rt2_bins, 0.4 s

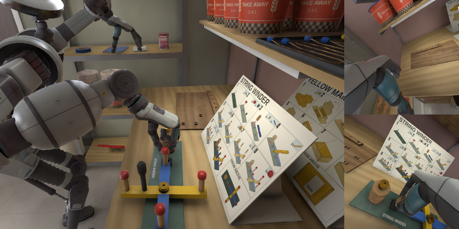R 470 -603 985, 0 0 -100, 88 -47 0, 5, tips 21 41 153, 24 77 154, 9 56 78. L 509 15 1203, 0 0 -100, -100 0 0, 119, tips 21 14 152, 30 -130 154, 6 -130 154. Camera 270 -1134 1406, 35 81 -47, 91 -41 -2

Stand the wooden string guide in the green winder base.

0 128 128 124 128 128 127 255 128 128 128 128 128 128 128 128 128 128 128 128 128 128 128 0 128 128 128 128 128 128 128 128 128
